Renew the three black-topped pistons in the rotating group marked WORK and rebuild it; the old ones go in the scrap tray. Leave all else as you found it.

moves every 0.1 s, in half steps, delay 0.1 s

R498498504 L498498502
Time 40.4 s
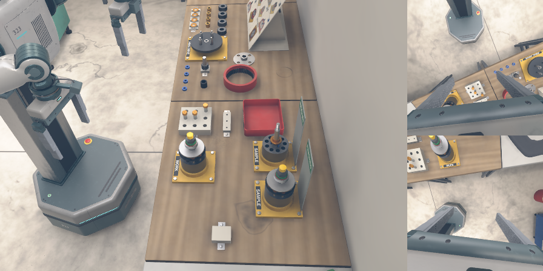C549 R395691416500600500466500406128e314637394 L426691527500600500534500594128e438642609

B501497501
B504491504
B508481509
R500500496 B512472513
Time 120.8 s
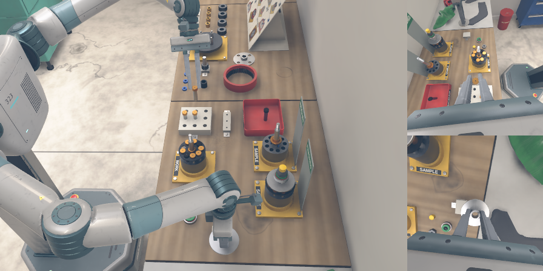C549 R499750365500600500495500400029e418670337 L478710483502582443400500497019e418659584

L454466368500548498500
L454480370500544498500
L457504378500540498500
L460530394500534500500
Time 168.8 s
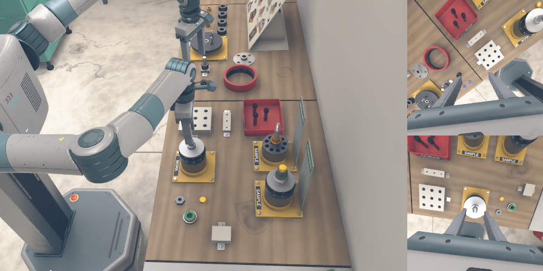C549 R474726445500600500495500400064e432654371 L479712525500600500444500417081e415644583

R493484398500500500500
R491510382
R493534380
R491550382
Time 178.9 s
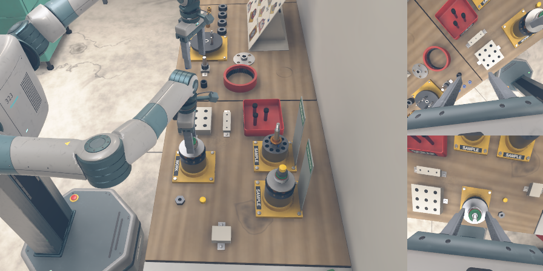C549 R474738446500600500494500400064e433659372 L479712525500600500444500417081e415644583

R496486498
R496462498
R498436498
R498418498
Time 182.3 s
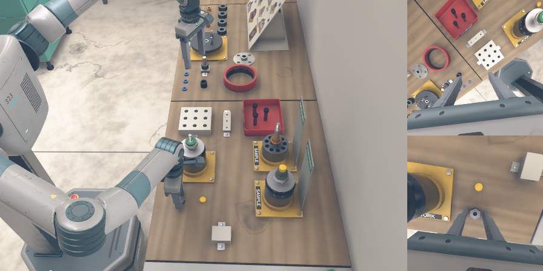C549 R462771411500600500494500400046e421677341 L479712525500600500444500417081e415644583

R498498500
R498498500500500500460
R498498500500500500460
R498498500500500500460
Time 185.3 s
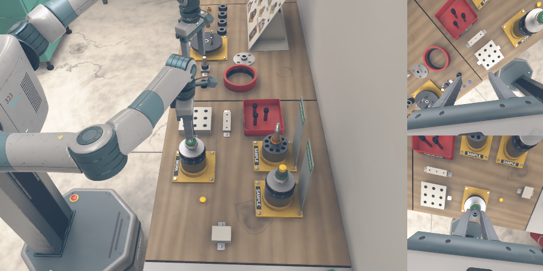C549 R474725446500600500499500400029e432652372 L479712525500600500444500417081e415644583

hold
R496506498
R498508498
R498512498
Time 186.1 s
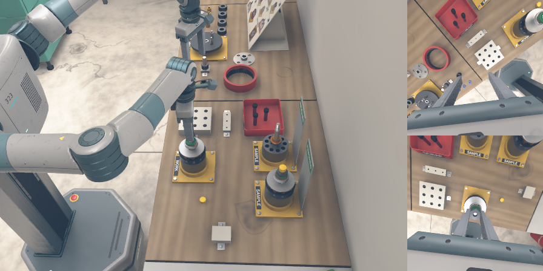C549 R474727446500600500499500400029e432653372 L479712525500600500444500417081e415644583

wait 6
R498506496
R498514496
R496520496
R496520498
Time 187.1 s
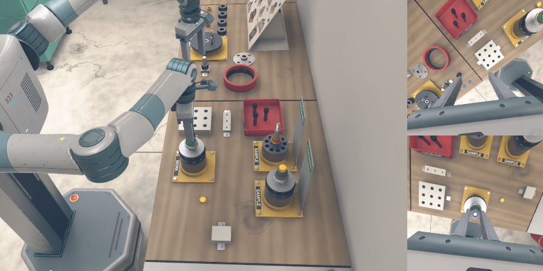C549 R474728446500600500499500400029e432654372 L479712525500600500444500417081e415644583

R496514498
R498508498502506500500
R498502498502542500500
R498502498502584500500e501492506
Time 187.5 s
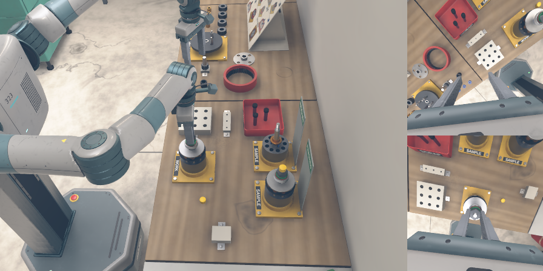C549 R474731446500600500499500400029e432656372 L479712525500600500444500417081e415644583

R498502498502616500500
R498502498502630500500
R498502500502634500500 L498498498
R498502500502636500500
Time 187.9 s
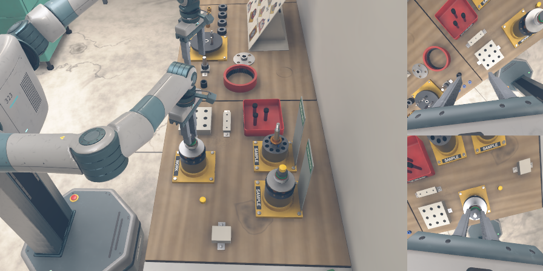C549 R474731446500600500447500415029e432653372 L479712525500600500444500417081e415644583

R498502500502636500500e499484508
R498502500502636500500
R498502500502636500500
R498502500502636500500
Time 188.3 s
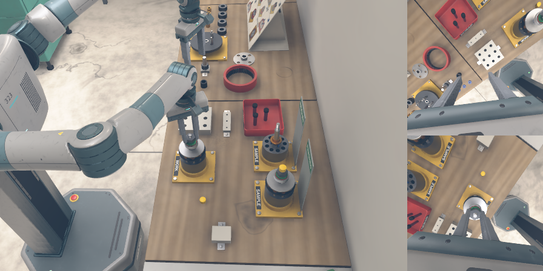C549 R474731446500600500403500477029e431650373 L479712525500600500444500417081e415644583

R500500500502634500500e497480510
R500500500502634500500
R500500500500636500500
R500500500500636500500
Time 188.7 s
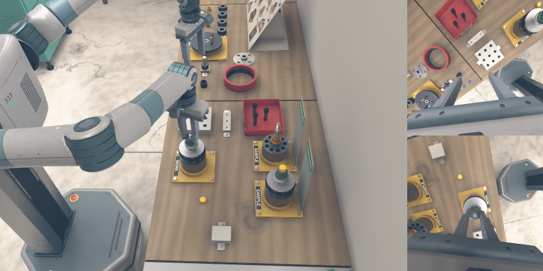C549 R474731446500600500414500552029e431646374 L479712525500600500444500417081e415644583

R500500500500636500500
R500500498500636500500e496476515
R500500498500636500500
R500500498500636500500
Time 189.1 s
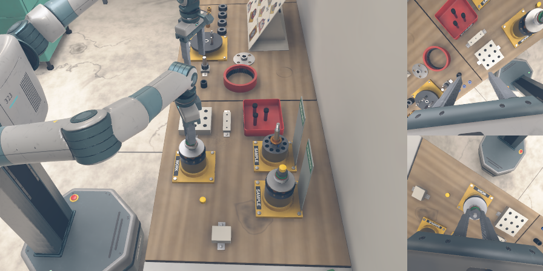C549 R474731446500600500476500597029e430642376 L479712525500600500444500417081e415644583

R500500498500634500500
R500500498500634500500
R500500498500636500500e493470525
R500500498500636500500
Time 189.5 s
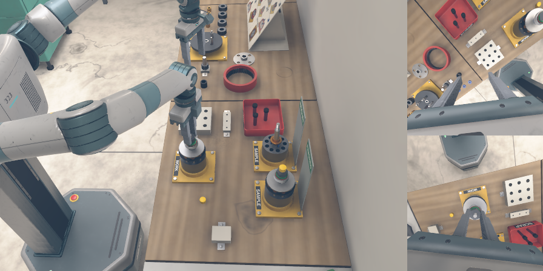C549 R474731446500600500550500586029e429637378 L479712525500600500445500417081e415644583

R500500498500636500500
R500500498500636500500
R500500498500636500500
R500500498500628500500
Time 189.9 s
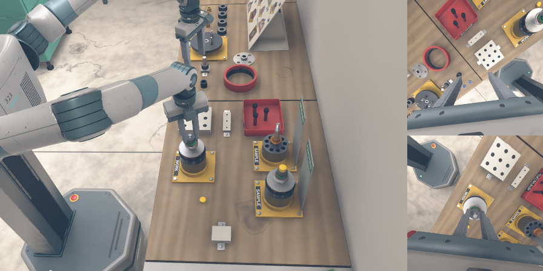C549 R474731446500600500597500526029e427631382 L479712526500600500444500417081e415644583

R500500498500590500500
R500500496500548500500
hold
hold
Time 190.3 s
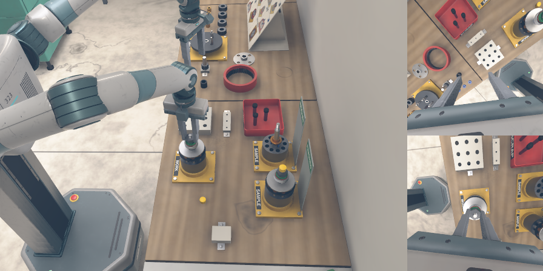C549 R474731446500600500595500469029e425627386 L479712526500600500444500417081e415644583

hold
R498498498500500500500
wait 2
R498500498500500500513
hold
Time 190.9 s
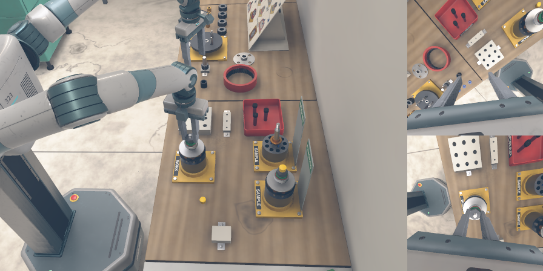C549 R474731446500600500594500466029e425627386 L479712525500600500444500417081e415644583

hold
R498498496
R498498496500476500500
R498498496500432500500
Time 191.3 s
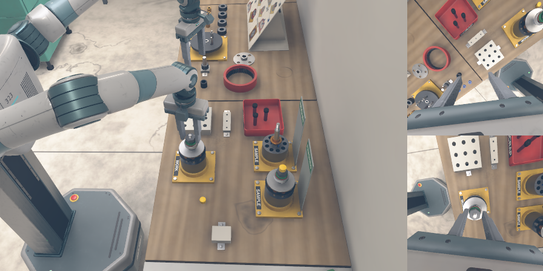C549 R474732446500600500594500466042e425627386 L479712525500600500444500417081e415644583

R498498498500392500500
R498498498500370498500
R498498498500364498500
R498498498500362500500e512538479
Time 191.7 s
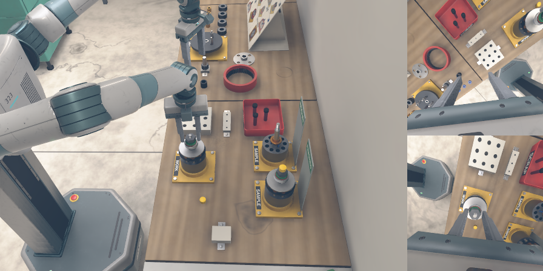C549 R474731446500600500599500515042e427631382 L479712525500600500444500417081e415644583

R498498498500362500500
R498498498500362500500
R498498498500362500500
R498498498500362500500
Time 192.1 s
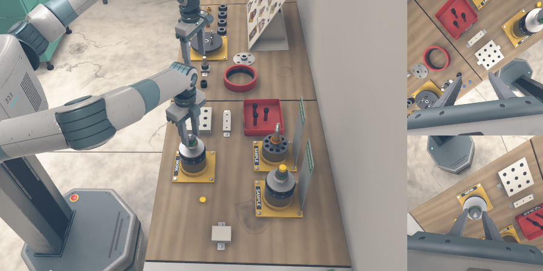C549 R474731446500600500558500582042e428637379 L479712525500600500444500417081e415644583

R498498498500362500500
R498498498502362500500e509534489
R498498498502360500500
R498498498500360500500
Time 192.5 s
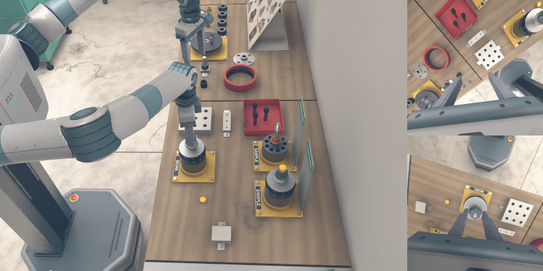C549 R474731446500600500482500598042e430642376 L479712525500600500444500417081e415644583

R496498498500360500500
R498498498500362500500
R498498498502362500500e505526493
R498498496500362498500
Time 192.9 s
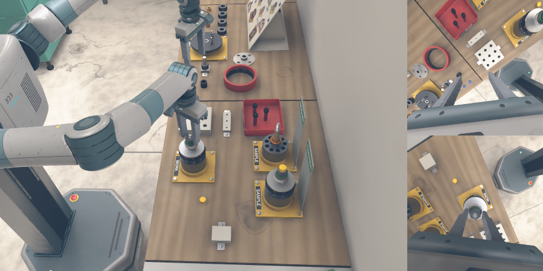C549 R474731446500600500416500554042e431647374 L479712525500600500444500417081e415644583

R498498498500362498500
R498498498500362500500
R496498498500362500500
R498498498500360500500
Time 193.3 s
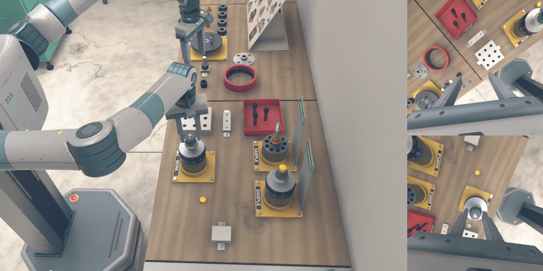C549 R474731446500600500403500477042e431651373 L479712525500600500444500417081e415644583

R498498498500360500500e504522500
R498498498500360500500
R498498498500362500500
R498498496500362498500
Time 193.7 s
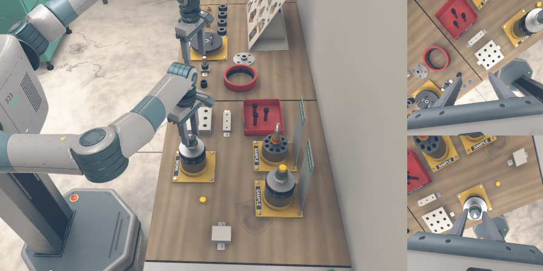C549 R474731446500600500449500414042e432654372 L479712525500600500444500417081e415644583

R498498498500386500500
R498498496500428500500
R498498498
hold
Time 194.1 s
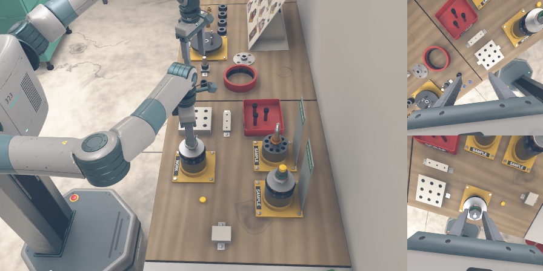C549 R474731446500600500514500401042e432657371 L479712525500600500444500417081e415644583

hold
hold
R498498498500500500460
R498498498500500500460
